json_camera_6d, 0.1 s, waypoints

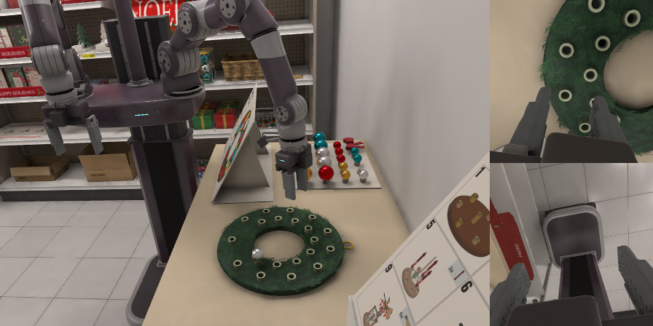R -427 -37 917, 8 88 46, -99 3 12, 94. L 137 72 947, 12 90 41, -68 38 -63, 44. Base. Camera 616, -8 -88 -46
{"right": {"position": [-0.427, -0.037, 0.917], "rotation": [-0.087, 0.470, -0.879, -0.993, 0.031, 0.115], "gripper": 0.094}, "left": {"position": [0.137, 0.072, 0.947], "rotation": [0.726, 0.202, -0.657, -0.676, 0.383, -0.630], "gripper": 0.044}, "base": [0.000, 0.000, 0.000]}

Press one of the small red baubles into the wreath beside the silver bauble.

{"right": {"position": [-0.428, -0.037, 0.917], "rotation": [-0.088, 0.468, -0.879, -0.993, 0.031, 0.115], "gripper": 0.094}, "left": {"position": [0.156, 0.059, 0.972], "rotation": [0.779, 0.174, -0.602, -0.613, 0.410, -0.675], "gripper": 0.044}, "base": [0.000, 0.000, 0.000]}
